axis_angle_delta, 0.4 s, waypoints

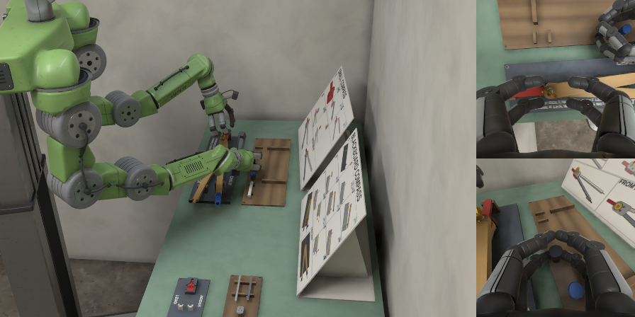R 578 235 38, 53 71 -46, 80 -60 1, 0, tips 18 -6 146, 18 7 146, -18 14 146, -18 -14 146. L 509 362 84, 29 -12 -95, -36 -93 0, 32, tips 18 24 130, 18 -24 131, -18 -24 131, -18 24 131. Base. Camera 292 -1435 1035, 12 85 -51, 99 -16 -4

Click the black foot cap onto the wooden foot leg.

right position: -0.6 -0.4 5.1; rotation: -0.56 -0.63 0.53 3.8; thumb: 0.0 0.2 -0.1; index: 0.0 -0.3 -0.1; middle: 0.0 -0.5 -0.2; ring: 0.0 0.5 -0.2
left position: -0.5 -5.1 -1.9; rotation: -0.43 0.90 0.00 0.3; gripper: 2.2; thumb: 0.0 -0.4 0.0; index: 0.0 0.8 0.0; middle: 0.0 0.8 0.0; ring: 0.0 -0.8 0.0
base: 0.0 0.0 0.0
